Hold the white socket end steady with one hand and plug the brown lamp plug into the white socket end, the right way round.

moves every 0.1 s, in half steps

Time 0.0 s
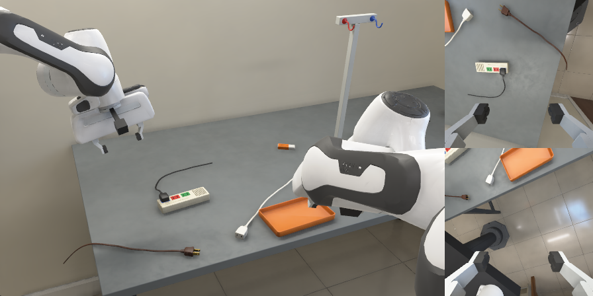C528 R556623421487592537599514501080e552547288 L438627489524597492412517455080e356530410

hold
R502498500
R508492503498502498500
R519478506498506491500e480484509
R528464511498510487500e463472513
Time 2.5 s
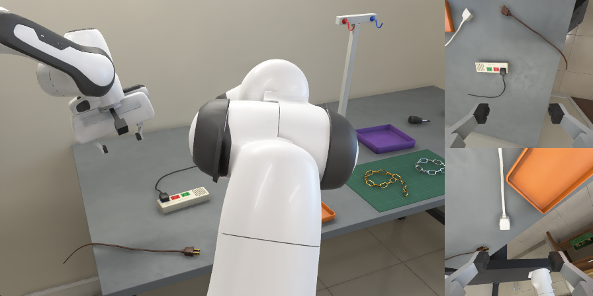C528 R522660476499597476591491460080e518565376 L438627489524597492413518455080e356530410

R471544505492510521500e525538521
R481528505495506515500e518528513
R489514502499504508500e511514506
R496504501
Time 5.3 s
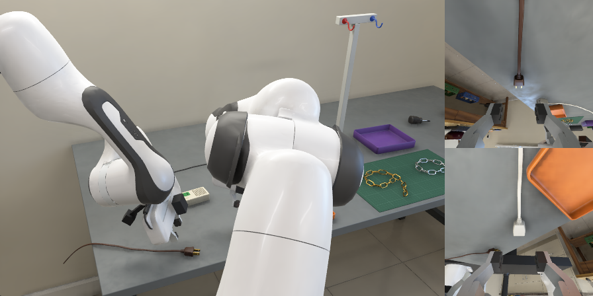C528 R517667476487595472589500455043e522572380 L474667454537593498507500600043e390539424

hold
hold
R498518491 L510520500
R493538484 L518538499
R493552482 L520550500
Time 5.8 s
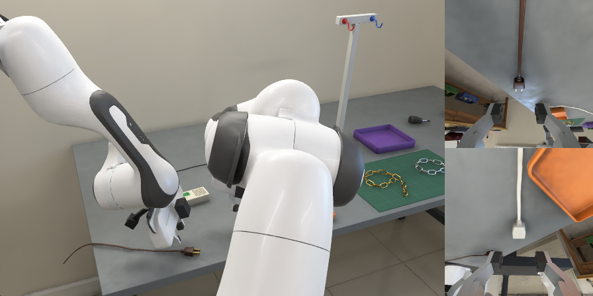C528 R516671475486595472589500455043e522572380 L476672454537593497507500600043e394542427

R493550484 L518548499500502500500
R494546489 L516546499
R496542491 L512538500
R497528495 L508526499
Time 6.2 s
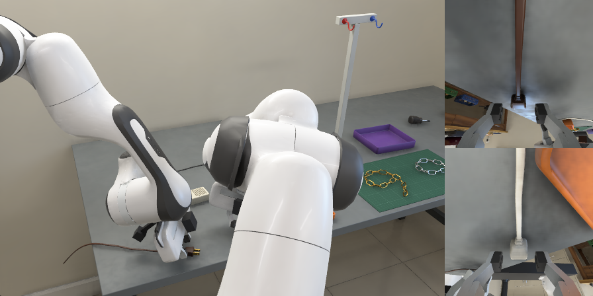C528 R515682472486595472589500455043e522574381 L479681454537593497508500600043e401549434

R498516498 L504518499
R500508498 L502508500
hold
hold
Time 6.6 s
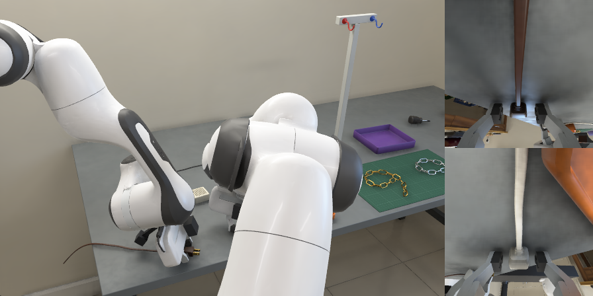C528 R515684472487595472589500455043e522575381 L480684454537593497508500600043e403551436

hold
R500500500500500500460 L500500500500500500460
R500500500500500500460 L500500500500500500460
R500500500500500500460 L500500500500500500460
hold
L500500500500500500461
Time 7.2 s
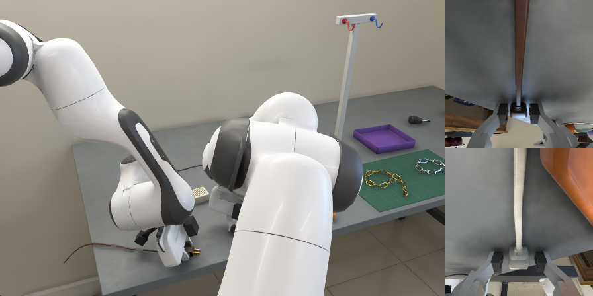C528 R515684472487595472589500455042e522575381 L480684454537593497508500600028e403551436

R500500500500500500467
hold
hold
R500498502 L502498500
R499484504 L503482505
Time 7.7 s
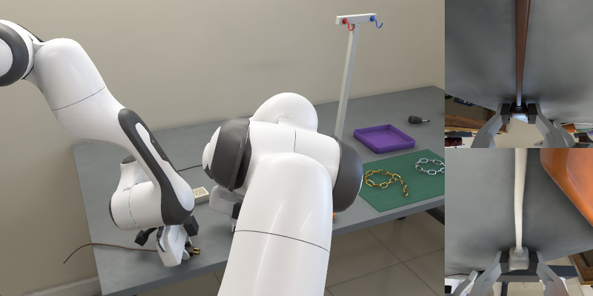C528 R515684472486595472589500455025e522575381 L480683454537593497508500600022e403551436

R499470508502500502500 L504468509498500500500
R498466512504502509500 L506466509487494495500
R498472512507506520500 L510472512475486493500e475486505
R495472515511510528500 L513468519463482491500e471486513
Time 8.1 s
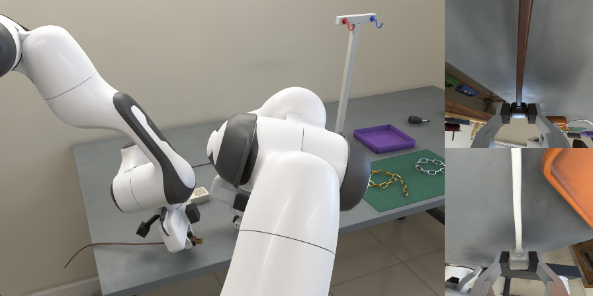C528 R514677474477594477588510453025e524573380 L482676457541590488501513599022e399547434

R494466519515510531500 L517460519457480488500e468488517
R493464525515510531500 L518456526456478486500
R491464527514510533500 L522456526455478488500
R495462529516510534500 L523454531455478488500
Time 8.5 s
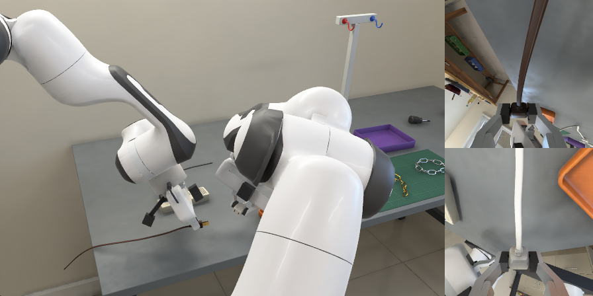C528 R512669480454588490579536450025e531572377 L486667462552579468488545589022e393545438

R495462529516510534500 L522454533456478486500
R492460531514512533500 L522454535456478486500
R492462533514512533500 L526456535455478488500
R494464531516510534500 L526458537454478485500
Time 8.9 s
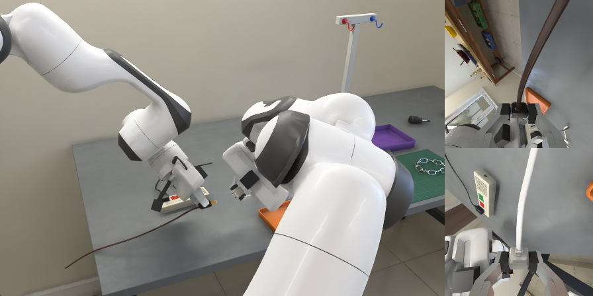C528 R511660486434575504563558449025e538573375 L492657469566560455480572566022e389546443

R495466529516510535500 L524458535454478485500
R494466531514510535500 L522460535456478486500
R494468531514510533500 L522462533456478486500
R495470528516510534500e523522498 L520468532455478488500
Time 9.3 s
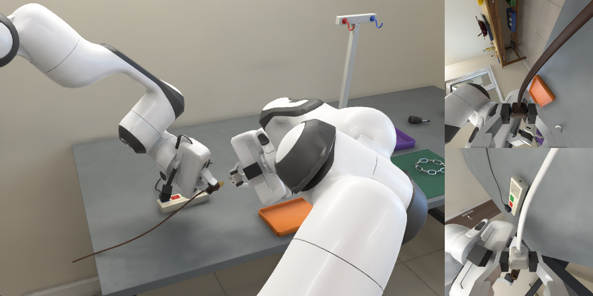C528 R510653493418555516543577453025e544578374 L497649476579537450479592535022e387548450

R495474526516512534500 L521470530455476488500
R496476524514512533500 L517472528456476486500
R496480520514510533500 L516476525458478486500
R497484518514510533500 L512482521458478486500
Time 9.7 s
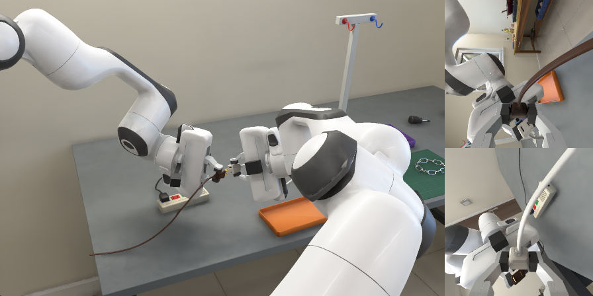C528 R509648498409532528519590460025e549584374 L500643482589513456485599500022e386552455

R497490514514510533500 L511486516457478488500
R501494508513508529500 L506494511463480489500
R501498504510508522500 L503498507471484491500
R500498502507506516500 L500500502481490494500
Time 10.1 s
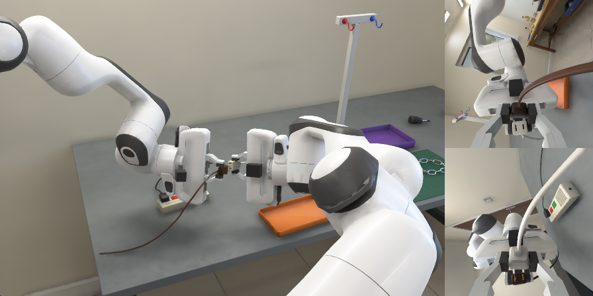C528 R508647500407511536499595468025e555591373 L502642484595496468495596473022e385555459

R500500500504502509500 L499500504489494496500
R500500500501500504500 L500500500494498499500
hold
L500500500500500500500
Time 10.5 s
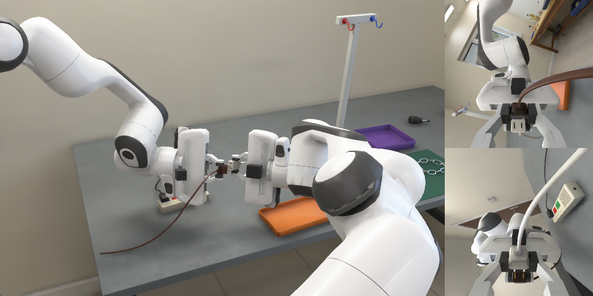C528 R508647500407508536496595469025e556593372 L502641484595494470496595469022e385555460

hold
hold
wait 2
L497502508
L493502515498498500500
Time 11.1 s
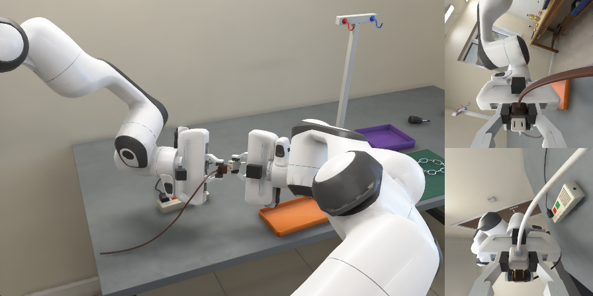C528 R508647500407508536496595469025e556593372 L501642485595494470496595469022e385555460

L493504517
L500504512500498500500
L506504511500498500500
L506502511
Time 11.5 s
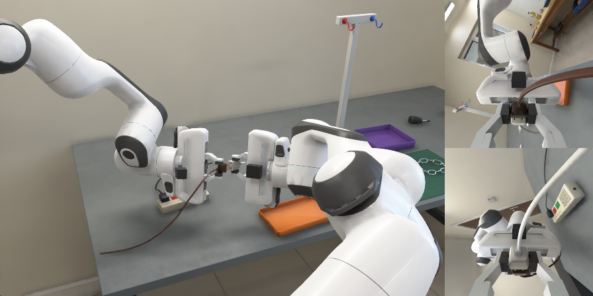C528 R508647500407508536496595469025e556593372 L501643488596494471497595468022e385557461

L506502509
L505502505
hold
hold
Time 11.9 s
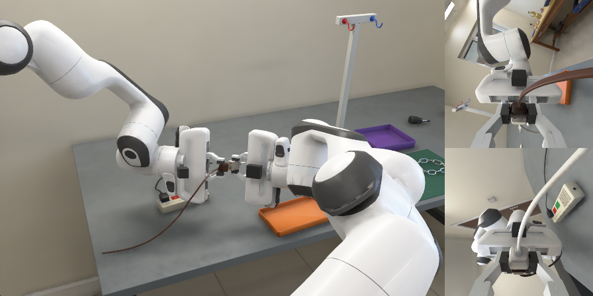C528 R508647500407508536496595469025e556593372 L502643489596494471497595468022e385558462

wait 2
L502502502
L503502505
L503504507
L505502507
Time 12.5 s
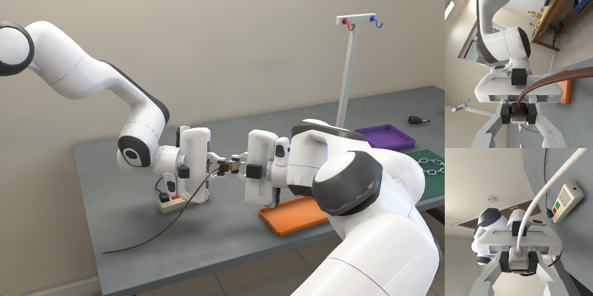C528 R508647500407508536496595469025e556593372 L503643490596494471497595468022e386558463

L505502505
R498500500 L505502505
R496500499 L505502505
R494498499 L505502507
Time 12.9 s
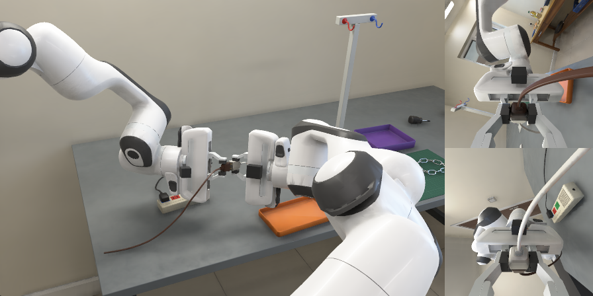C528 R509647500407508537496595469025e556593372 L504644491596494471497595468022e386559463

hold
hold
hold
hold
R490500498500498500500 L505502505
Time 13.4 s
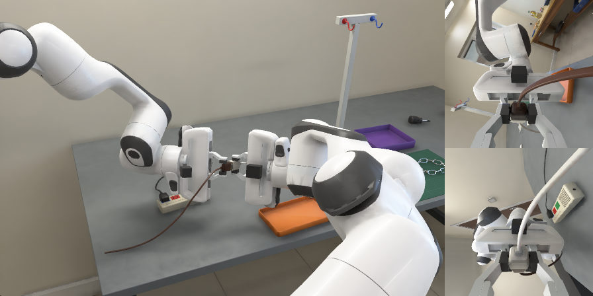C528 R509647500407508537496595469025e556593372 L504644492596494471497595468022e386560464

R488498498 L509502508
R484498497500496502500 L510502510
R477496494 L510500512500498500500
R473496493502494502500 L510502514
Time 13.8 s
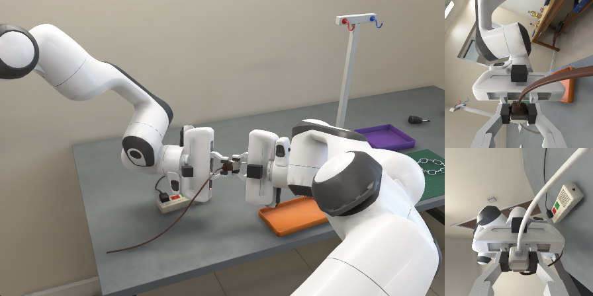C528 R509647500407508537496595469025e555593372 L505644493595494471497595468022e387561464

R469494492 L512500514
hold
hold
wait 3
R467496492500494502500
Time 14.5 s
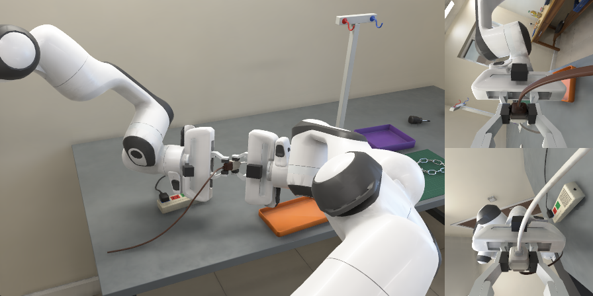C528 R509647500407508536496595469025e555593373 L505644493595494471497595468022e387561464

R463496491
hold
R467496492
R479496494500496502500 L509498508
R492498497500500500500 L506500503
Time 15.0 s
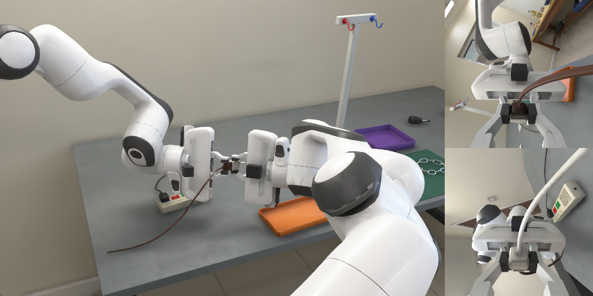C528 R508647500407508536496595469025e555593373 L505644493596494471497595468022e387561464

R502500498500502498500 L502500500
R508502501 L500502498500500500500
R506500501500502500500
R500500500 L500500500
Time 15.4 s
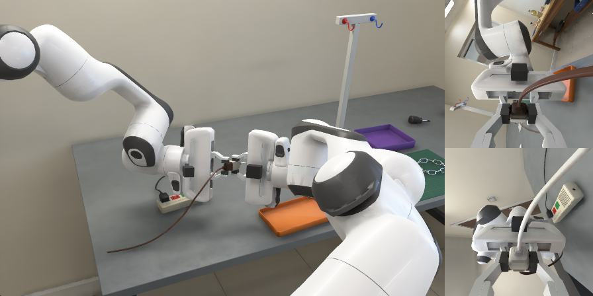C528 R509647500407508536496595469025e556593372 L505644493596494471497595468022e387561464

R498498500500500500500
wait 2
L500500500500500500521
R500500500
hold
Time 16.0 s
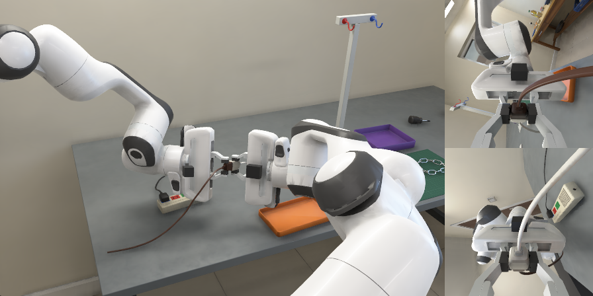C528 R508647500407508536496595469025e556593372 L505644493596493471497595468022e387561464

hold
hold
hold
L498500502
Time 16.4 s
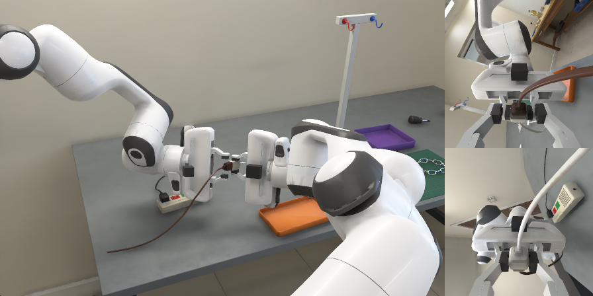C528 R508647500407508536496595469025e556593372 L505644493596494471497595468043e387561464

L480502507
L463502512
R500500500497500495500 L452498518
R500500498492498488500 L450496517
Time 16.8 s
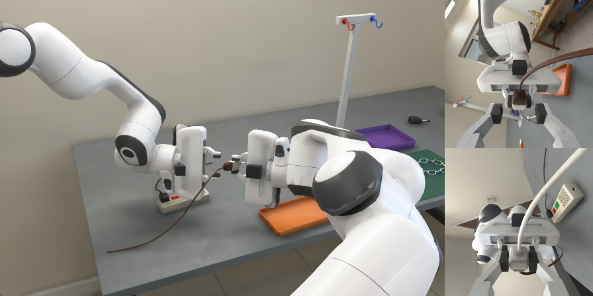C528 R509647500407510536497595468025e555592372 L499644495596494472497595468043e384559464

R499502496484496475500 L447496521
R497508493478496465500 L452496520
R498512489475494459500 L454492520
R501520486473494456500 L453488522
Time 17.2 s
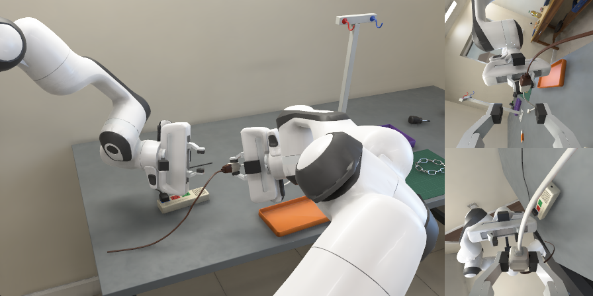C528 R508649498411535530520587455025e549583373 L488643500596494472497595468043e379556464

R501526484472494456500 L451486523
R500532480472494456500 L453488524
R500538478472494454500 L455486524
R500542476472494454500 L455484522
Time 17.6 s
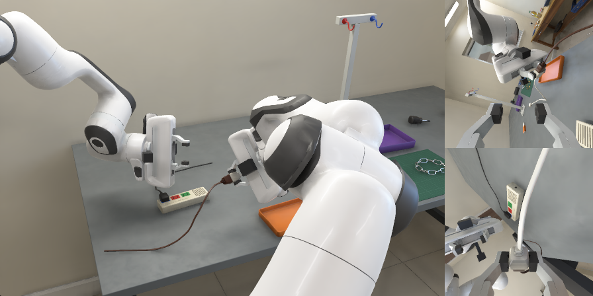C528 R509656494427567515547564439025e539575375 L477640505596494472497595468043e374553462

R498546475472494456500 L459482523
R500550476473494456500 L461482523
R502552476473492456500 L463482524
R500554478472492456500 L466482520
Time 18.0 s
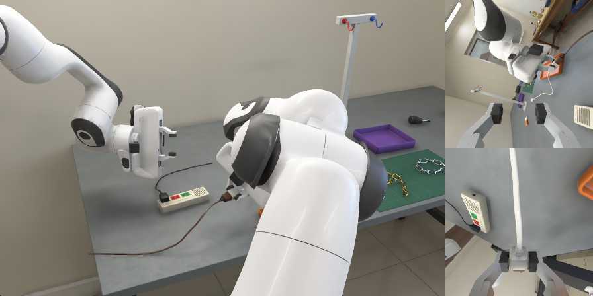C528 R509666488452588496565533432025e529575379 L468636510596494472497595468043e370550461

R501554482473494456500 L472486517
R501554484477494461500 L477488514
R502552488484496475500 L486492512
R500554490492498488500 L493496507
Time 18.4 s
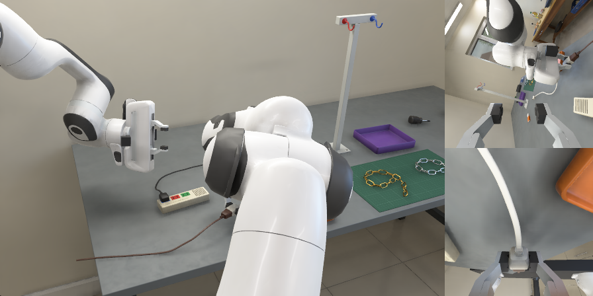C528 R509677485477595479573502431025e520581385 L463633513596494471497595468043e368549460

R501544492497500495500
R499530496
L500500500
R498504500
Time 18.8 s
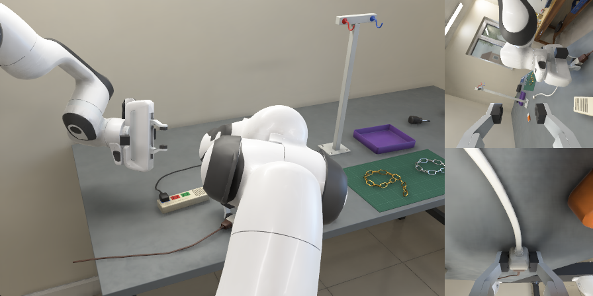C528 R509684484479595478573500431025e520585386 L463633513596494471497595468043e368549460

hold
hold
hold
R500500500500498500518
hold
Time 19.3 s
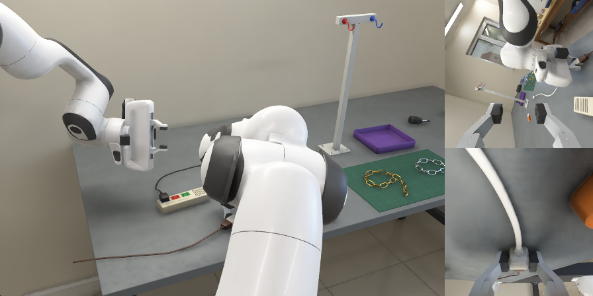C528 R509684484479595478573500432025e520585386 L463633513596494471497595468043e368549460

R500500500500500500500
hold
hold
hold
R500498500
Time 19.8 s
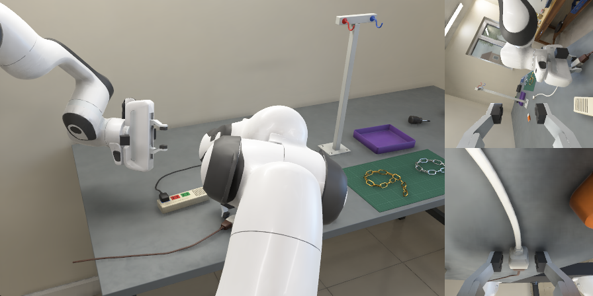C528 R509684484479595478573500432043e520585386 L463633513596494471497595468043e368549460

R504488503
R507474505
R511454508
R515438509e495478493
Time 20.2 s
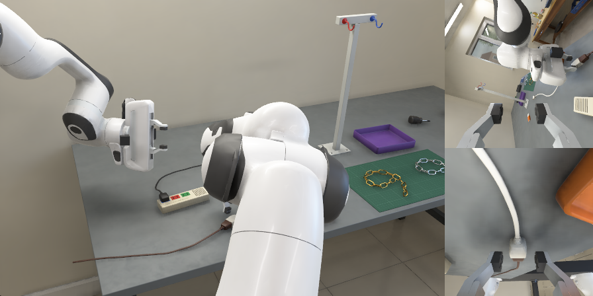C528 R510679485479595478573500432043e520583385 L463633513596494471497595468043e368549460

R521424506
R524420502
R527424497
R524430492
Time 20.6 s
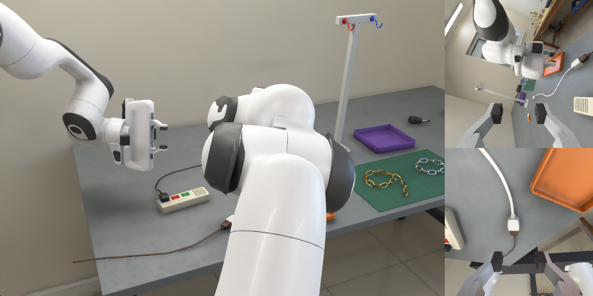C528 R515664486479595478573500432043e520576382 L463633513596494471497595468043e368549460

R520444490
R518458491
R509478496
hold
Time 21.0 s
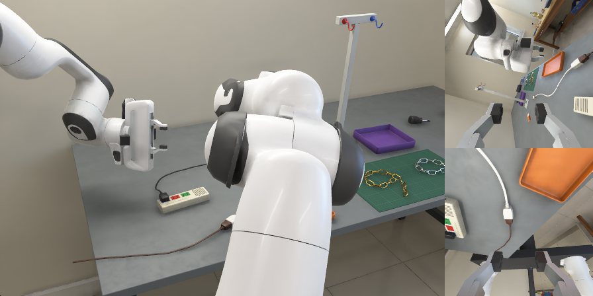C528 R519652484479595478573500432043e522571380 L463633513596493471497595468043e368549460

hold
hold
hold
R500500500
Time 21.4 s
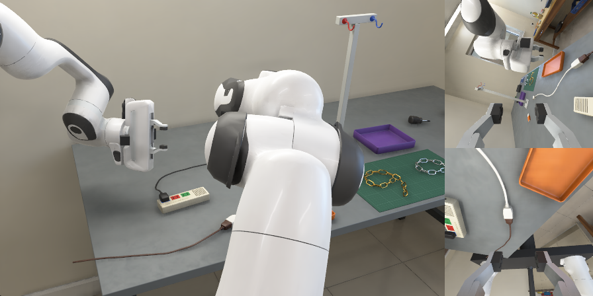C528 R519652484479595478573500432043e522572380 L463633513596494471497595468043e368549460

hold
hold
hold
hold
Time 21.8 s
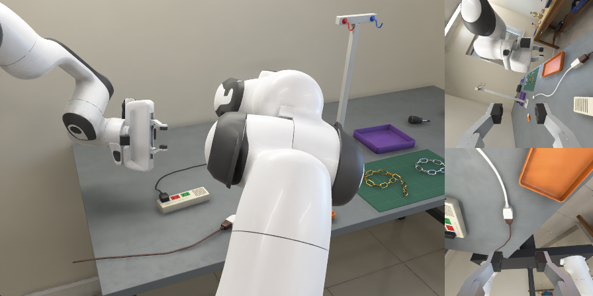C528 R519652484479595478573500432043e522572380 L463633513596494471497595468043e368549460

hold
hold
hold
hold
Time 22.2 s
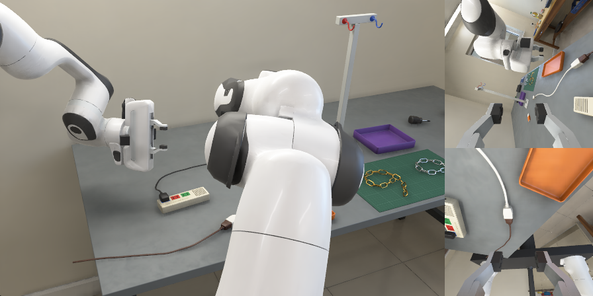C528 R519652484479595478573500432043e522572380 L463633513596494471497595468043e368549460

done
